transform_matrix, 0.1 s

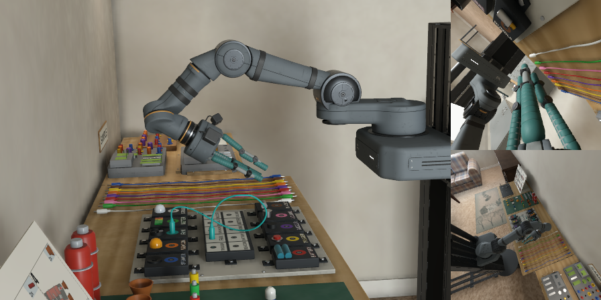R 423 -17 90, -85 0 -53, 53 -1 -85, 23. Camera 596 1640 515, -5 -98 -21, -100 6 -3
matrix: 0.002 0.534 -0.846 0.423 1.000 -0.007 -0.001 -0.017 -0.006 -0.846 -0.534 0.090; gripper: 0.023

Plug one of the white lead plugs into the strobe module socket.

matrix: -0.024 0.449 -0.893 0.413 1.000 0.003 -0.026 -0.024 -0.009 -0.893 -0.449 0.059
